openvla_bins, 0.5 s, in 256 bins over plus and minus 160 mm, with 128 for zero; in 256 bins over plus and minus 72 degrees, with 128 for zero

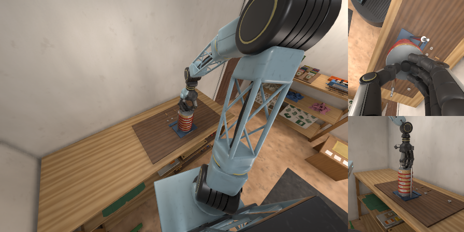R 99 -62 884, -4 66 75, -87 -39 30, 23, tips 0 -25 175, 30 13 176, 0 21 179, -30 14 176. Head -17 48. Camera 884, 0 -67 -74

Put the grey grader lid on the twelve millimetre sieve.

126 125 125 128 128 128 70 128 116 129 128 140 129 128 143 130 128 140 129 128 128
